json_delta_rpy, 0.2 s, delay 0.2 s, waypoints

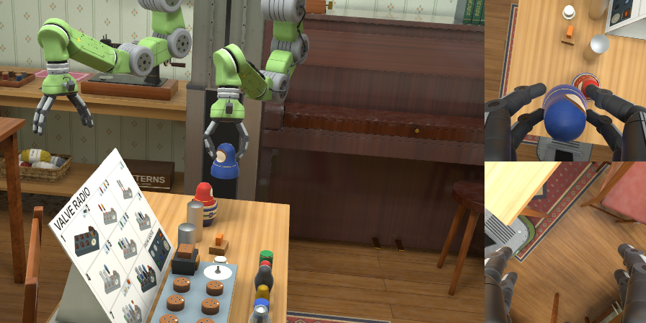R 450 -368 226, 7 9 -99, 75 -66 -1, 126, tips 18 -74 147, 18 74 147, -18 74 147, -18 -74 147. L 473 109 204, 30 7 -95, 19 -98 -1, 47, tips 18 32 146, 18 -32 147, -18 -33 147, -18 33 147. Base. Camera 2008 366 759, -93 -13 -35, -16 99 6

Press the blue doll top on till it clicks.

{"right": {"position": {"x": 0.6, "y": 0.1, "z": -0.3}, "rotation": {"roll": 0.1, "pitch": 0.2, "yaw": 0.0}, "ring": {"ring_x": 0.0, "ring_y": 0.1, "ring_z": 0.0}}, "left": {"position": {"x": -2.6, "y": -47.0, "z": 0.0}, "rotation": {"roll": -0.7, "pitch": -0.1, "yaw": -11.9}, "grip": 0.38, "thumb": {"thumb_x": 0.0, "thumb_y": 0.2, "thumb_z": 0.0}, "index": {"index_x": 0.0, "index_y": -0.3, "index_z": 0.1}, "middle": {"middle_x": 0.0, "middle_y": 7.5, "middle_z": -1.0}, "ring": {"ring_x": 0.0, "ring_y": -7.6, "ring_z": -1.0}}, "base": {"forward": -0.3, "left": 0.2, "turn_left": 0.0}}
